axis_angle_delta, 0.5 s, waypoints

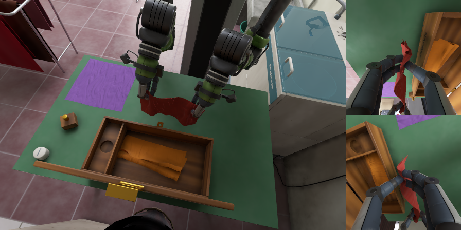R 515 -182 167, 11 -2 -99, -98 16 -12, 0, tips 0 -8 145, 12 6 145, -12 5 144. L 517 -16 138, 2 -19 -98, 100 -6 4, 0, tips 0 8 145, 12 -7 145, -12 -6 145. Base. Camera 833 -68 651, -48 -3 -88, -20 98 8

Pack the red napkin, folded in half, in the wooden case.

right position: -0.2 0.3 -2.4; rotation: 0.11 0.74 0.66 2.0; thumb: 0.0 0.2 0.0; index: 0.0 -0.2 -0.1; middle: 0.0 -0.1 0.0
left position: -0.5 0.9 0.5; rotation: 0.89 -0.25 0.38 12.2; gripper: 0.0; thumb: 0.0 -0.2 -0.1; index: 0.0 0.2 -0.1; middle: 0.0 0.2 -0.1
base: 0.0 0.0 0.0
